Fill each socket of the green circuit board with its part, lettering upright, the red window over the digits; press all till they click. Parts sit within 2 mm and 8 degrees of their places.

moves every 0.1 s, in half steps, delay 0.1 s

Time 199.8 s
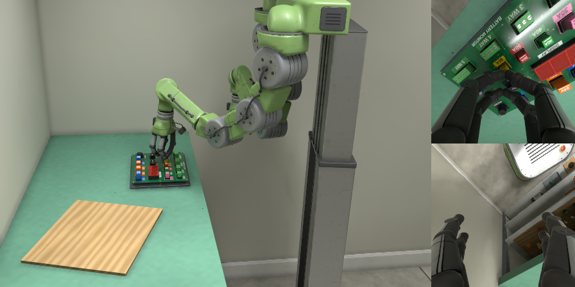C522 R527691755499600500446500416126t518426647i518574647m482574647r482426647e552655688 L455688694490599506447500415000t519508644i518497644m482495646r482505646e510642634

L504502499499500498500
L503490497
L501492494m500521489
L501504492t500487494i500519490
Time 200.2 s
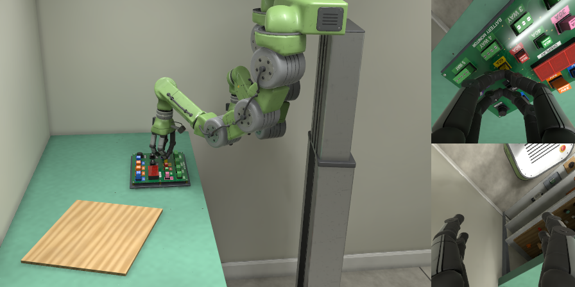C522 R526692756500600500446500416126t518426647i518574647m482574647r482426647e552655688 L455687694492600504447500415000t518507646i518497646m482495646r482505646e510642635

L502522490
L504534492
L504548492
L504554492
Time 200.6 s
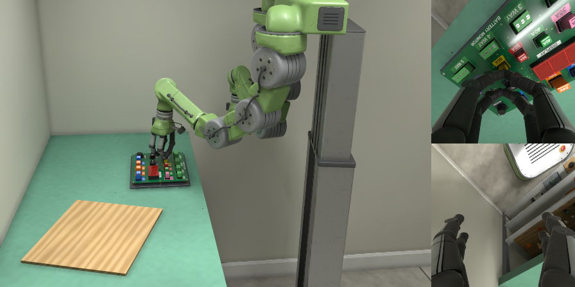C522 R527691755499600500446500416126t518426647i518574647m482574647r482426647e552655688 L454688693490599507447500415000t518507645i518496645m482495646r482506646e510642634

hold
L504532492
L503496495
L505460493t500494499i500512496m500514494r500486494
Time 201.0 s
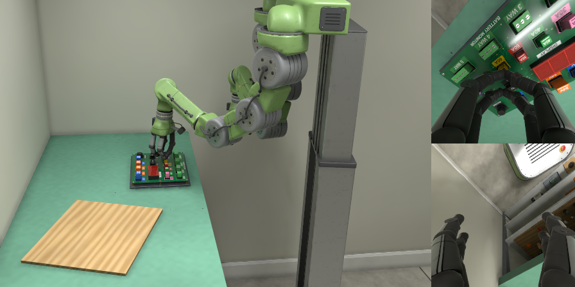C522 R526692755500600500446500416126t518426647i518574647m482574647r482426647e552655688 L454688693492600505447500415000t518506645i518496645m482495646r482506646e510642634

L505426493504500505500t500522507i500481507m500482506r500517506
L517416479506500511500t500554504i500443505m500444504r500555504
L533424455512500518500t500564498i500431500m500433499r500567499
L541448442513500523500i500449494
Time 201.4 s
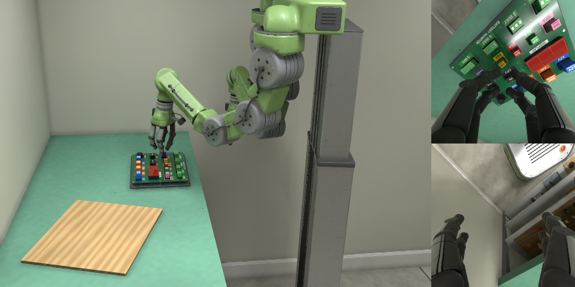C522 R526692756500600500446500416126t518426647i518574647m482574647r482426647e552655688 L456675691487599508447500415066t518545653i518463654m482462654r482538654e514643630

L536474443513500523500
L524492460510500515500
L511500481
Lt500499500
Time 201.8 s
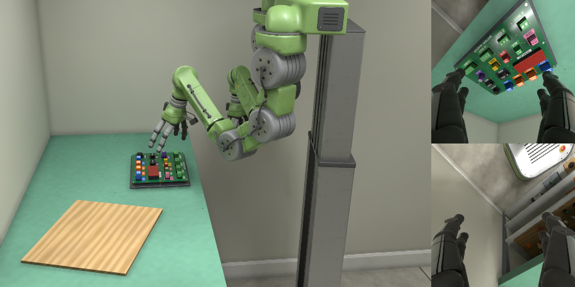C522 R526691755500600500446500416126t518426647i518574647m482574647r482426647e552655688 L462669681474595516447500415126t518575646i518427647m482427647r482573647e522649622

Lt500499500e503492495
hold
L503498497
hold
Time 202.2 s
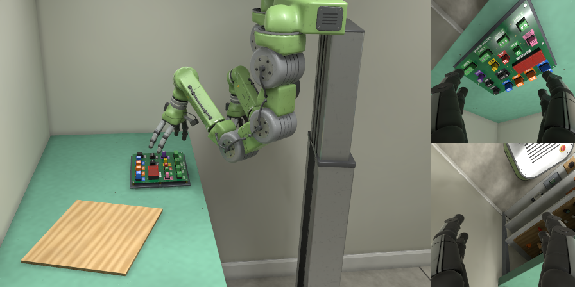C522 R526692756500600500446500416126t518426647i518574647m482574647r482426647e552655688 L462670681474595516447500415126t518574646i518426647m482427647r482574647e523648621

hold
hold
hold
hold
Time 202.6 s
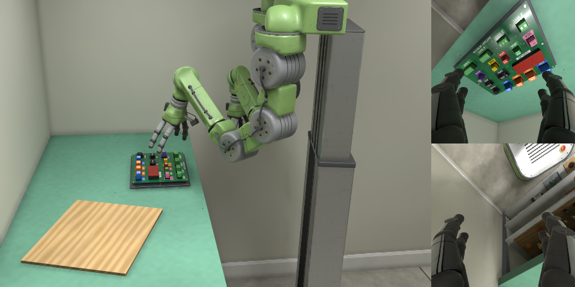C522 R526692756500600500446500416126t518426647i518574647m482574647r482426647e552655688 L462669681474595516447500415126t518574646i518426647m482427647r482574647e522648621

hold
hold
hold
hold
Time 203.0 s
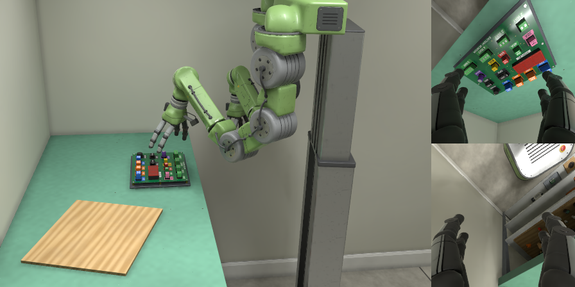C522 R526692756500600500446500416126t518426647i518574647m482574647r482426647e552655688 L462669681474595516447500415126t518574646i518426647m482427647r482574647e522648621

hold
hold
hold
hold
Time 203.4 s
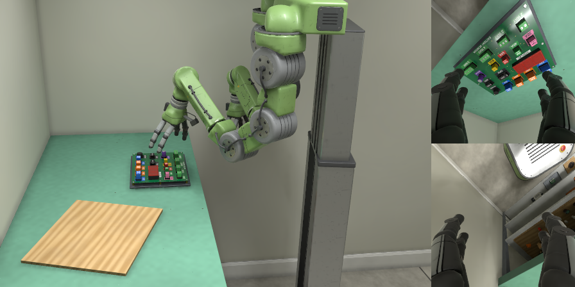C522 R526692756500600500446500416126t518426647i518574647m482574647r482426647e552655688 L462669681474595516447500415126t518574646i518426647m482427647r482574647e522648621

done
